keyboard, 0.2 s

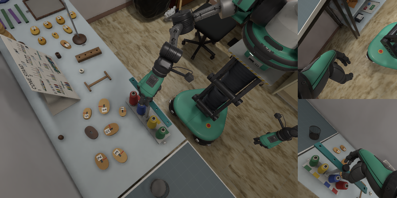R 52 639 288, 0 100 1, -65 1 -76, 32, tips 15 24 124, 24 71 125, 6 70 125, -10 40 66, -21 39 59. L 763 982 193, 30 94 14, 86 -33 38, 30, tips 15 -24 124, 24 -69 125, 7 -69 126, -10 -40 66, -22 -39 59. Base. Camera 1698, 7 91 41, 100 -7 0

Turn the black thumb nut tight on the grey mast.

R> q21 x1
